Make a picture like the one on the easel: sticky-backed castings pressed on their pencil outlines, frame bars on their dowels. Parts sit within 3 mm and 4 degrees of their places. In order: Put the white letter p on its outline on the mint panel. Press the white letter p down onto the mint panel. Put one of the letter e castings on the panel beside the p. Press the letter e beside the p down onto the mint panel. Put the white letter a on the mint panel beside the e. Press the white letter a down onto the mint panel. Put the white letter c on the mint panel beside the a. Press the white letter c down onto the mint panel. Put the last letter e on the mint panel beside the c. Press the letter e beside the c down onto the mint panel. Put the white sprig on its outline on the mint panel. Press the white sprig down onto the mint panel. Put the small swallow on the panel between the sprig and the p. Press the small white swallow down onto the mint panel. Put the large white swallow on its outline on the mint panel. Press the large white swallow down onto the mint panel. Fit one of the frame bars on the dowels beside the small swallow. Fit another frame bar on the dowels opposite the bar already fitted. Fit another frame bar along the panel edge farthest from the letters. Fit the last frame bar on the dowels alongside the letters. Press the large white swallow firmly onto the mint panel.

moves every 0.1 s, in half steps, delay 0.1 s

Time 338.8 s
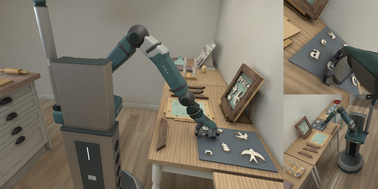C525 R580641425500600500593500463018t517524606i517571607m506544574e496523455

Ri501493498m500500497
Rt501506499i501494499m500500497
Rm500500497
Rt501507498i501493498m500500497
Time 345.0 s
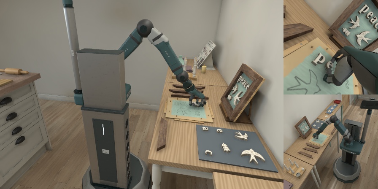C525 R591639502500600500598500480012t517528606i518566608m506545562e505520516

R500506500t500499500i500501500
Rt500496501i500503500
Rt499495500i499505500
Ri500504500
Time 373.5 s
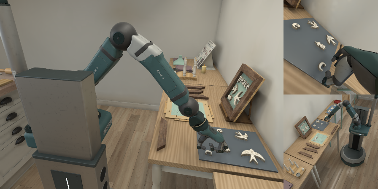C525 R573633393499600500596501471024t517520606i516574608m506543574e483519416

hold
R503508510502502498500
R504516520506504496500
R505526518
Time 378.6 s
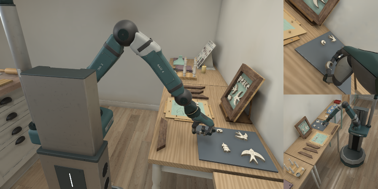C525 R574634427500600503598501482013t517527607i518566608m506545563e486517437

B563500497
B567500497
B569500497
B568500496
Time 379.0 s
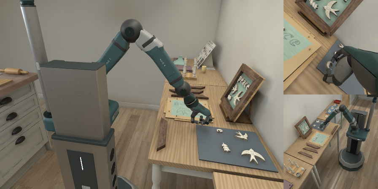C525 R579634451500600503598501482013t517527607i518566608m506545563e491517463

B564500497
B558500497
B550500498
B540500498
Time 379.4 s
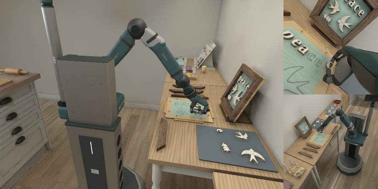C525 R584634473500600503598501481013t517527607i518566608m506545563e495517482

B528500499
B514500499
hold
hold
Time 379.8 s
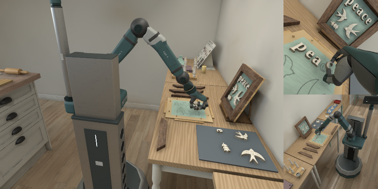C525 R587634484500600503598501480013t517527607i518566608m506545563e497517494

hold
hold
hold
hold
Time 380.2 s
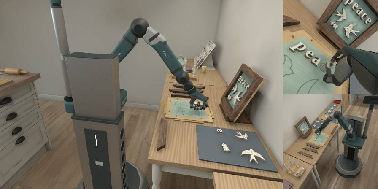C525 R587634484500600503598501480013t517527607i518566608m506545563e497517494

R500512506
R501522510
R502520508502500500500
R502510504
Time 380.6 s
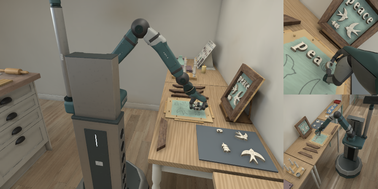C525 R587636485500600504598501481013t517527607i518566608m506545563e499518494

R500502502500500498500
hold
hold
hold
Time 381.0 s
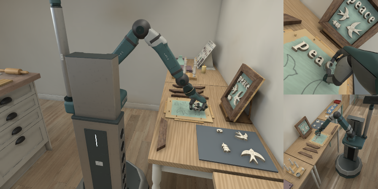C525 R587637486501600504598500480013t517527607i518566608m506545563e499519494

hold
R500500498
R498500498
R498500498
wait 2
R500506500
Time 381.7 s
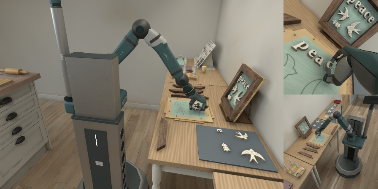C525 R587637485501600504598500480013t517527607i518566608m506545563e499519494

R500512502
R500514504
R500510502t500504498i500494497
R500508500t500501499i500498499
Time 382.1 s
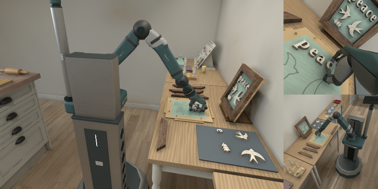C525 R587640486501600504598500480013t517527607i518566608m506545563e500520494

Rt500499500i500501500
R500502500t499496500i500503500
R500502500t499494501i500505500
hold
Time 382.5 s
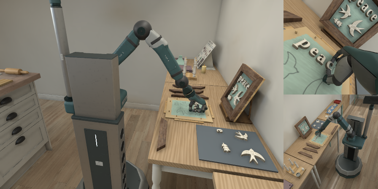C525 R587640486501600504598500480016t517525607i518568608m506545563e501520494

Rt500498500i500504500m500500501
hold
Ri500501500
R500500500
R500492500
R500484500
